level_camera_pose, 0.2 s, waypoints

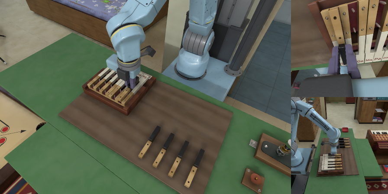R -41 438 426, 3 100 3, -85 0 53, 11. Camera 520, 1 76 65, 100 -1 0
R490610357503600503415500553011

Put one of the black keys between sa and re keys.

R490611357501600502415500553000
